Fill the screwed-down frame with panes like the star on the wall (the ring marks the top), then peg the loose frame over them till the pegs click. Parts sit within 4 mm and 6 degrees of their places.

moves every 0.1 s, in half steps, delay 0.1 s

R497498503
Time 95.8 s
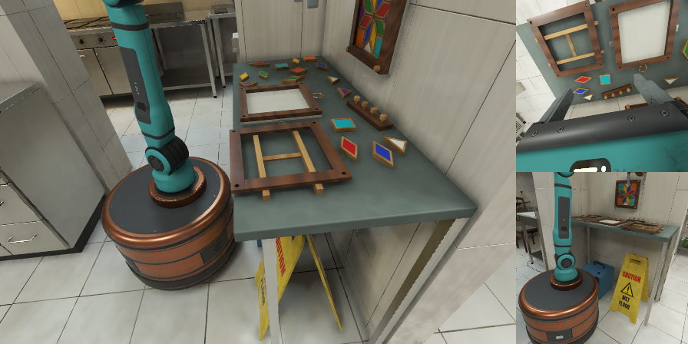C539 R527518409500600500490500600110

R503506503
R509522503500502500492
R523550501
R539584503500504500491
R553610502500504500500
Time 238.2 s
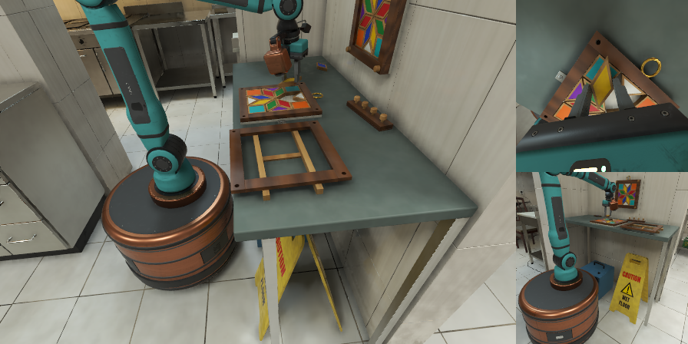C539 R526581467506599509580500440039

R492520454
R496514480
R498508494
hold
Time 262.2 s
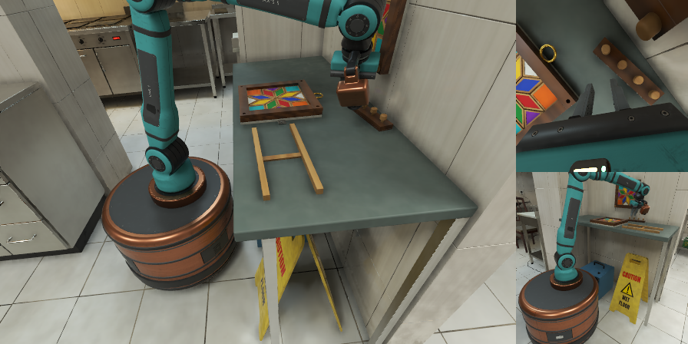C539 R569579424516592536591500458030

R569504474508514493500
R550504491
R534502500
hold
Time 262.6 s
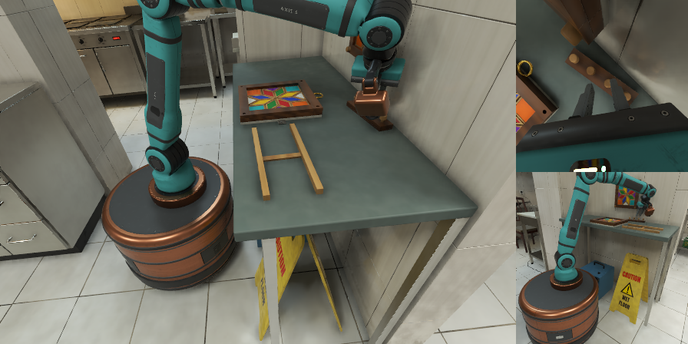C539 R580580419522589539587500451030

hold
hold
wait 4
R499504503
R499512503
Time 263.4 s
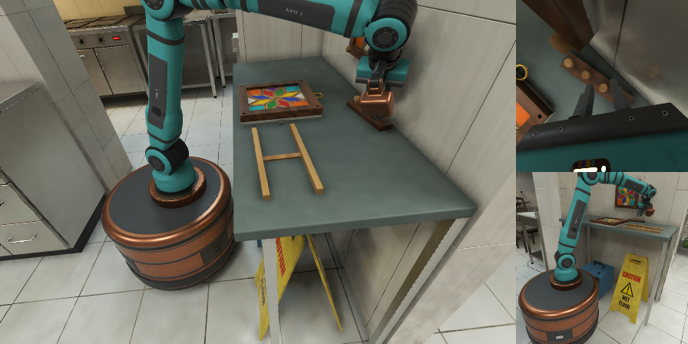C539 R582580419522589539587500451030

R499520504
R499522503502502499500
R499522503
R499520503
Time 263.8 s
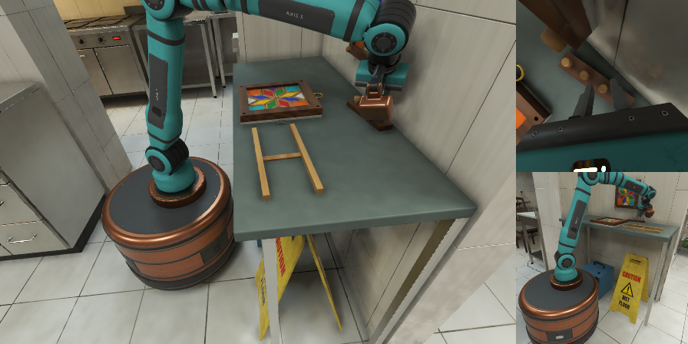C539 R582583419522589540587500451030

R499514503500500500500
hold
hold
R496498501500500500470
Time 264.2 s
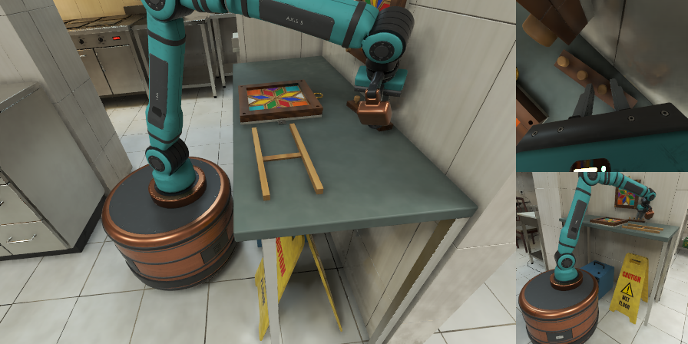C539 R582586419522589540587500451030

hold
hold
hold
R499496503
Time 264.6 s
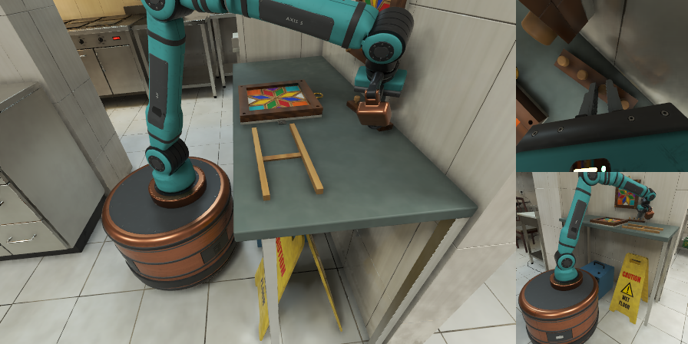C539 R582586419522589540587500451016

R499488503
R498480501
R494464500
R484452501
R463450501
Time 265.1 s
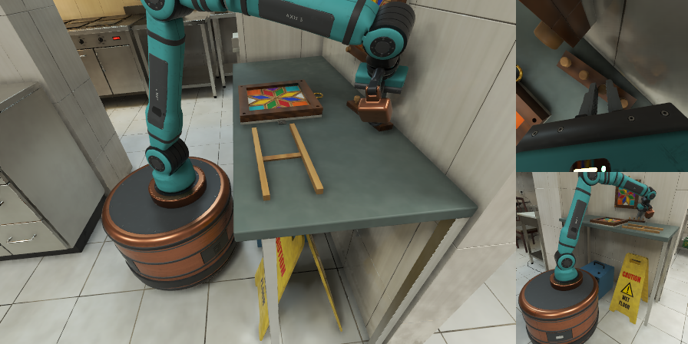C539 R582582419522589540587500451016

R435454501
R406466502
R384478503
R370488505
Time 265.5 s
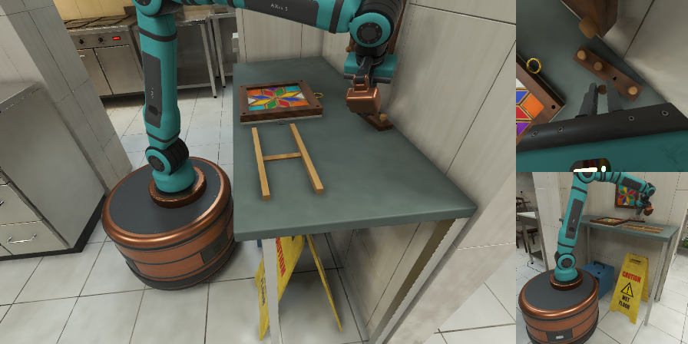C539 R569576419523589540587500450016

R362494507
R360496508
R358498509
R358498509
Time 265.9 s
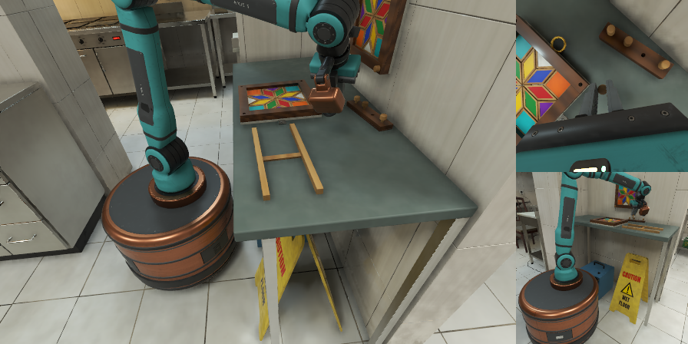C539 R548576420523589540587500450016

R358498509
R358496509
R358496509
R360498508
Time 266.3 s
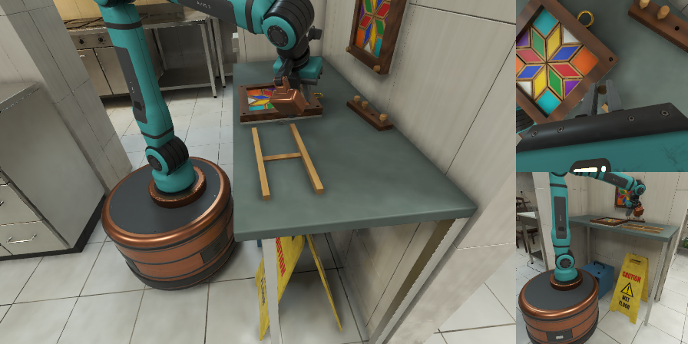C539 R525576421523589540587500450016

R360498508
R360498508
R360498508
R366500508
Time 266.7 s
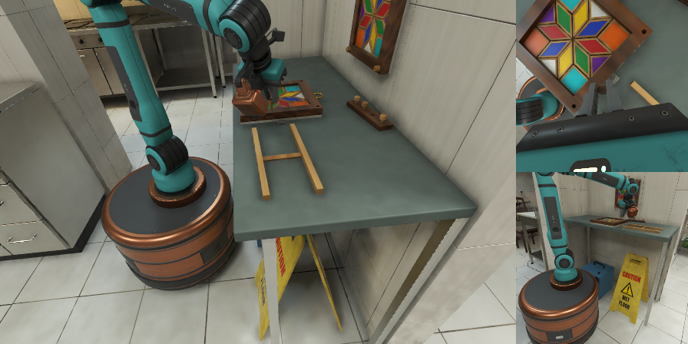C539 R503576422523589540587500450016

R381504508
R411506505
R442506503
R471504501
